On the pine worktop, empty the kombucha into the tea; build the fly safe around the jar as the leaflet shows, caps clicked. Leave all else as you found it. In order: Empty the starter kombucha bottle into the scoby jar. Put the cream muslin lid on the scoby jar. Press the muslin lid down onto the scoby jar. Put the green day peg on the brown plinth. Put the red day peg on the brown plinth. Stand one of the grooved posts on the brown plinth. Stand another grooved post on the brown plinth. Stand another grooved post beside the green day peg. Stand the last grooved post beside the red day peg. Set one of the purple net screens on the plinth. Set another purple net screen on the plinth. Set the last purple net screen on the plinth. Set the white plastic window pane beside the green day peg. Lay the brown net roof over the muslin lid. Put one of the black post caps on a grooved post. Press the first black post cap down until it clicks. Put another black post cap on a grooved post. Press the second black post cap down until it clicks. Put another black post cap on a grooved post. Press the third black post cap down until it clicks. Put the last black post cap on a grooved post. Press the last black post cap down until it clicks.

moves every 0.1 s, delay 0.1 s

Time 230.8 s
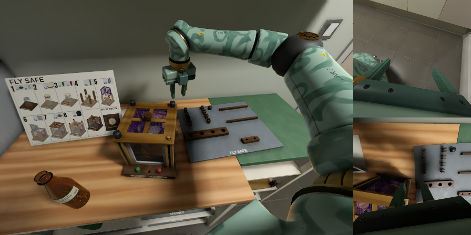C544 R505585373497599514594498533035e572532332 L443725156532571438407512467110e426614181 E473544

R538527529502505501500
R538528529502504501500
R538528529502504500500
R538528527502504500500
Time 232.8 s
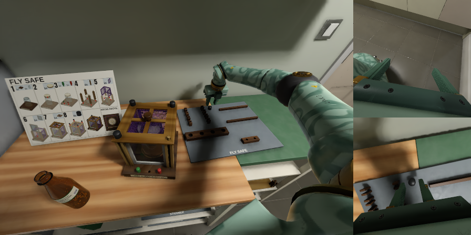C544 R549622404496598520598500518035e581552329 L443725156532571437407512467110e426614181 E473544

R499513499501501501500
R499517499
R500514500
R500509500
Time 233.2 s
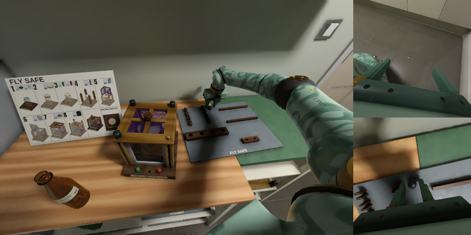C544 R549628404496598521599501517035e581554329 L443725156532571438407512467110e426614181 E473544

hold
hold
hold
R500500500500500500465
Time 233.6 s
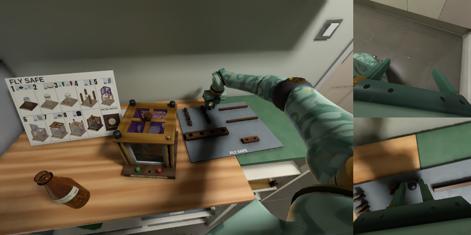C544 R549629404495598521599501517035e580556329 L443725156532571437407512467110e426614181 E473544

hold
hold
hold
hold
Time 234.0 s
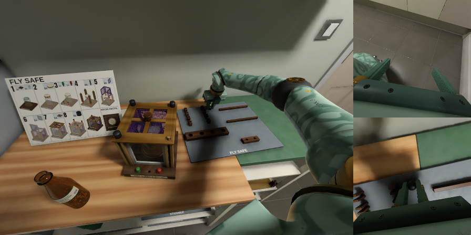C544 R549629404495598521599501517020e580556329 L443725156532571437407512467110e426614181 E473544

hold
R500495499
R500488498
R497479494500502500500
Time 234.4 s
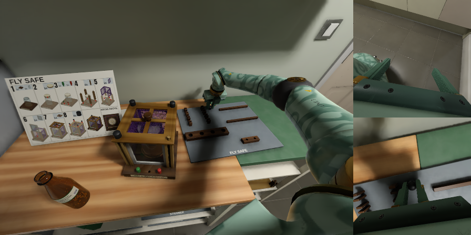C544 R549627404496598521599501517020e581555329 L443725156532571437407512467110e426614180 E473544

R492472487500505501500
R486468477500509500500
R481466469500512500500
R478467463499514500500
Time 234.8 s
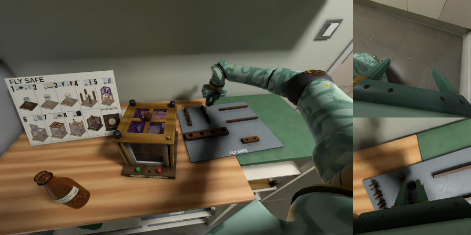C544 R543614395498597522600501506020e588548327 L443725156532571437407512467110e426614181 E473544

R476468461499514500500
R476469460499514500500
R475469460499514500500
R475469459499513500500
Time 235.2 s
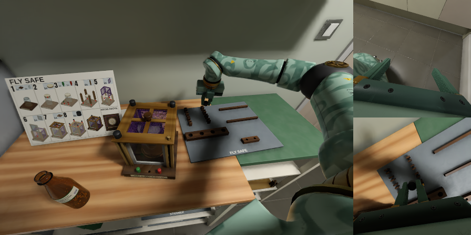C544 R533601379502598522599501485020e591542326 L443725156532571437407512467110e426614181 E473544

R476469459499512500500
R476469459499512500500
R476470460499512499500
R475470460499512499500
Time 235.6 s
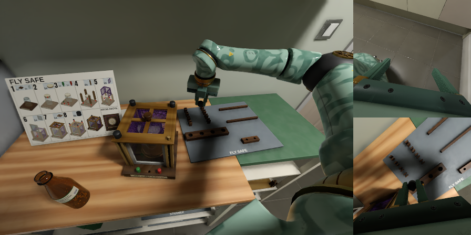C544 R523588362506598521595501468020e588537327 L443725156532571437407512467110e426614181 E473544

R475469459500512500500
R475470459500512500500
R475470458499512500500
R474472458499512500500
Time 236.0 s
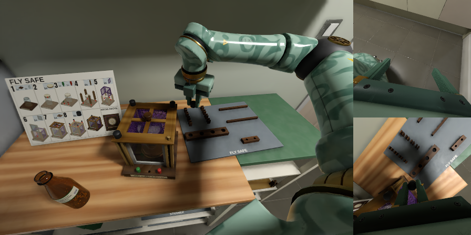C544 R514577347509597520589501454020e582532329 L443725156532571437407512467110e426614181 E473544

R474473457499512500500
R474475456499512500500
R474479456499512500500
R474486458499511500500
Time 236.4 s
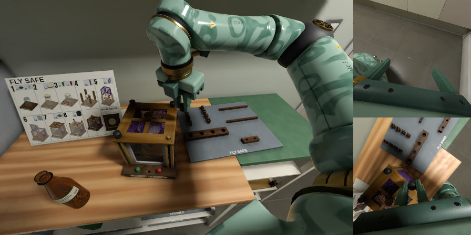C544 R502566327513598518578501438020e565523332 L443725156532571437407512467110e426614181 E473544

R476495461499511500500
R480504466499510500500
R484511472500508500500
R490515483500505500500
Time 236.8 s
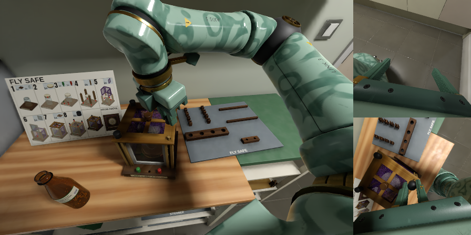C544 R493567313515598516569501427020e550525333 L443725156532571438407512467110e426614181 E473544

R495516492499503500500
R499513498
R501508501
R501503501
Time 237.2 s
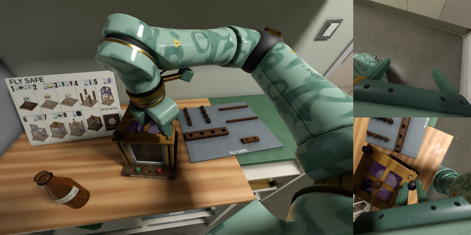C544 R492572311516598515566500425020e548529334 L443725156532571437407512467110e426614181 E473544

hold
hold
hold
hold
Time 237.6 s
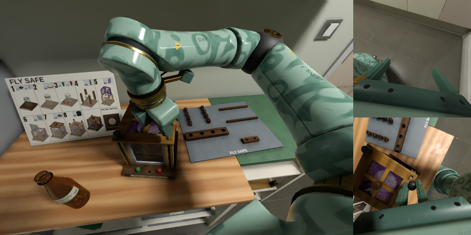C544 R492572311516598515567500425020e548529334 L443725156532571437407512467110e426614181 E473544

hold
hold
R502504502
R503509504
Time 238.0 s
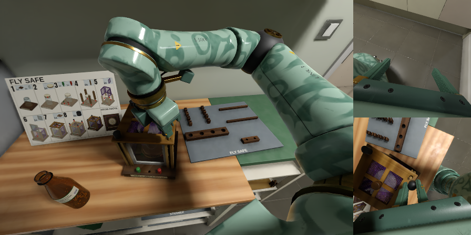C544 R492573312516598515567500425020e549530334 L443725156532571438407512467110e426614181 E473544

R505513506
R505515507
R503512505
R501508501
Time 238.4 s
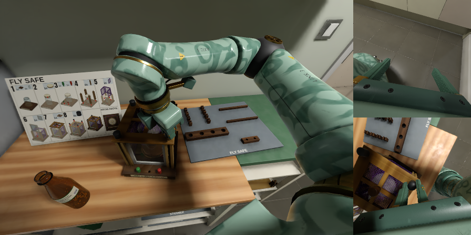C544 R494578314516598514567500425020e551533335 L443725156532571438407512467110e426614181 E473544

R500505500
R500505500
R501504500
hold
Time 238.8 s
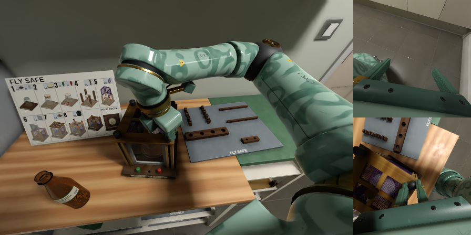C544 R494581314516598515567500425020e551535335 L443725156532571437407512467110e426614181 E473544

hold
hold
R500501500
R501503500500500500515
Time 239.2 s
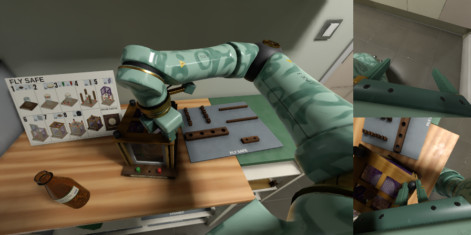C544 R494581314516598515567500425020e552535335 L443725156532571438407512467110e426614181 E473544

hold
hold
hold
hold
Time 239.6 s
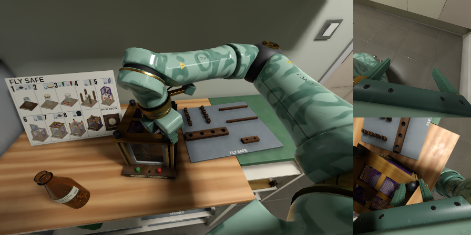C544 R494582314516598515567500425035e552535335 L443725156532571438407512467110e426614181 E473544

R500495500
R500490500
R500487499499500501500
R499487499497500504500
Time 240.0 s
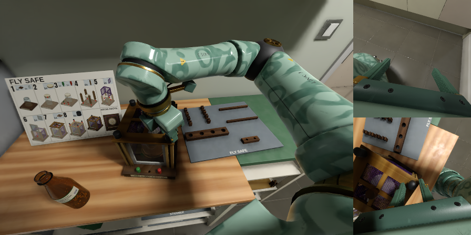C544 R494578314515598514567500425035e552533335 L443725156532571438407512467110e426614181 E473544

R499491500494501508500
R499497500491501510500
R500501499491500509500
R500501499494500507500
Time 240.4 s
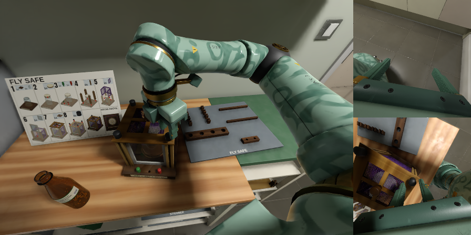C544 R494576314503600503566501425035e559539335 L443725156532571437407512467110e426614181 E473544

R500500499497500504500
hold
hold
R500500500500500500465
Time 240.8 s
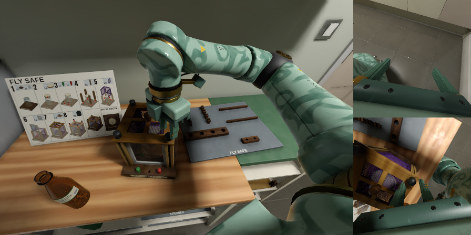C544 R494576314499600501566501425035e561541335 L443725156532571438407512467110e426614181 E473544

hold
hold
hold
hold
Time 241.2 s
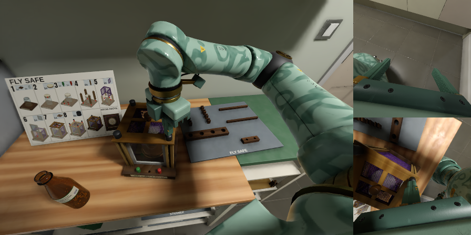C544 R494576314499600501566501425000e561541335 L443725156532571437407512467110e426614181 E473544

R500503499
R500506499
R500509499
R500510500
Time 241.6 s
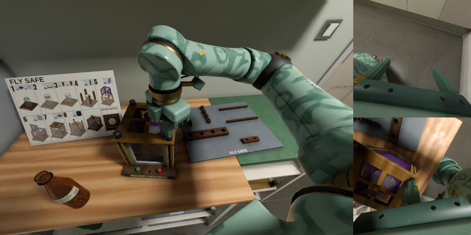C544 R493578314499600501566501425000e561542335 L443725156532571438407512467110e426614181 E473544

R501514500
R501516501
hold
hold
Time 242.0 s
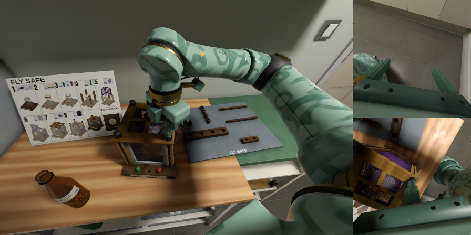C544 R493578315498600502566502425000e561542336 L443725156532571438407512467110e426614182 E473544

hold
R501511500
R501504500
R501492500
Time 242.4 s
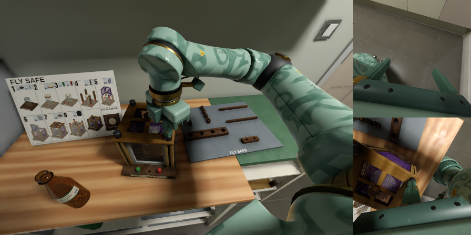C544 R493578314499600501566502425000e561542335 L443725156532571438407512466110e426614181 E473544

R504480498
R514475494
R526479491500500500540
R536482488499500500540
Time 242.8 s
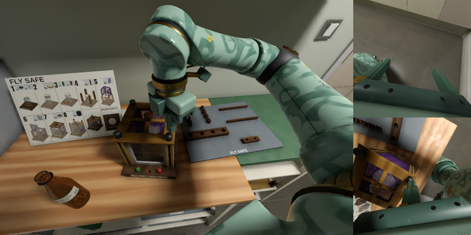C544 R499570312499600501566501425003e565537334 L443725156532571438407512467110e426614181 E473544

R542482486499500500540
R545481485500500499540
R544481485500500499540
R541483486500500499538
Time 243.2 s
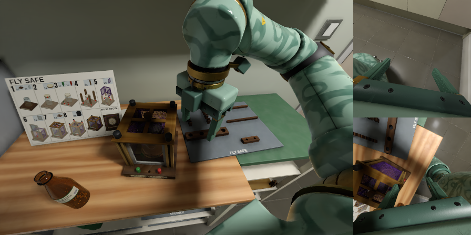C544 R517562306499600501566502425083e581533330 L443725156532571438407512467110e426614181 E473544

R536486488
R526489492
R516493495
R507497497
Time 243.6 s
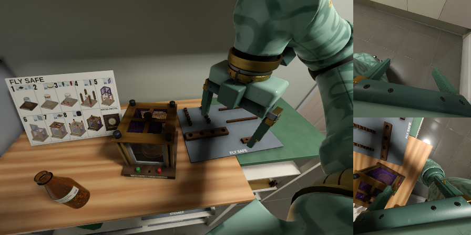C544 R528558302499600501566502425110e591531325 L443725156532571438407512467110e425614181 E473544

hold
hold
hold
hold
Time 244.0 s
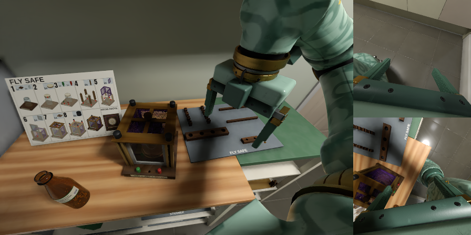C544 R529557301500600501566501425110e591531325 L443725156532571438407512467110e426614181 E473544

hold
hold
hold
hold
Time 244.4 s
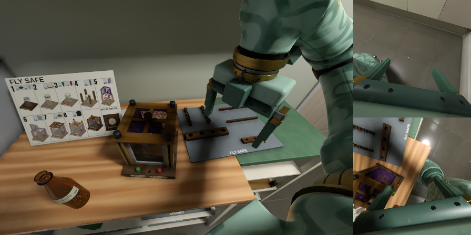C544 R529557301500600501566501425110e591531325 L443725156532571438407512467110e426614181 E473544

hold
hold
hold
hold
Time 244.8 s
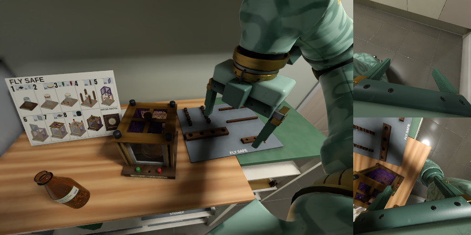C544 R529557301500600501566501425110e591531325 L443725156532571438407512467110e426614181 E473544

hold
hold
hold
hold
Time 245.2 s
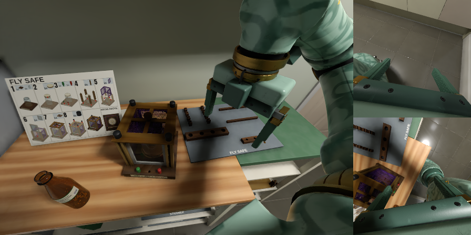C544 R529557301500600501566501425110e591531325 L443725156532571438407512467110e426614181 E473544

done
